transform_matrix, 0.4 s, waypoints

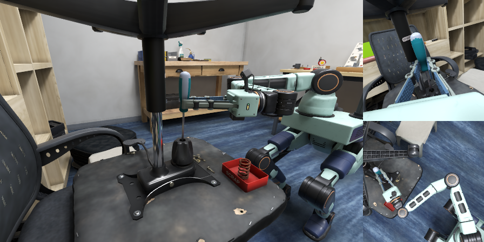R 698 -23 774, 92 -40 1, -40 -92 1, 21. Base. Camera 942 390 886, -45 -83 -33, -88 47 0
matrix: -0.002 -0.403 0.915 0.698 0.015 -0.915 -0.403 -0.023 1.000 0.013 0.008 0.774; gripper: 0.021
base: 0.000 0.000 0.000

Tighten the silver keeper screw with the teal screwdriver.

matrix: 0.000 -0.085 0.996 0.697 0.020 -0.996 -0.085 -0.029 1.000 0.020 0.002 0.781; gripper: 0.000
